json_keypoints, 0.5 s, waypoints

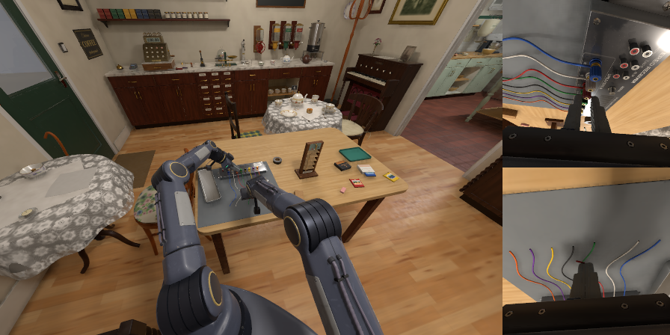R 526 302 789, 37 33 -87, -67 74 0, 0. L 655 461 808, 47 -42 -78, 67 74 0, 12. Camera 47 43 1457, 66 35 -66, 47 -88 0
{"right": {"points": [481.2, 262.3, 892.8, 532.7, 295.0, 788.9, 519.3, 309.8, 788.9]}, "left": {"points": [598.9, 511.7, 900.8, 666.2, 473.3, 807.7, 644.5, 449.2, 807.6]}}

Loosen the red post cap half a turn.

{"right": {"points": [481.7, 262.0, 892.6, 534.0, 293.7, 788.7, 518.9, 310.4, 788.7]}, "left": {"points": [583.1, 479.9, 901.0, 658.5, 470.8, 807.5, 653.2, 451.0, 807.4]}}
